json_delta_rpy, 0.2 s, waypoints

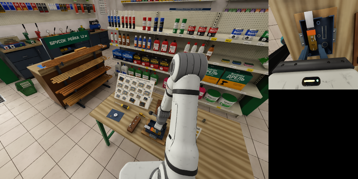R 399 -52 84, 0 0 -100, 82 -58 0, 35. Base. Camera 8 148 824, 77 -2 -64, -3 -100 0

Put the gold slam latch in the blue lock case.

{"arm": {"position": {"x": 22.2, "y": 10.8, "z": 7.4}, "rotation": {"roll": 0.2, "pitch": 0.1, "yaw": -21.5}, "grip": 0.28}, "base": {"forward": 0.1, "left": 0.0, "turn_left": 0.0}}
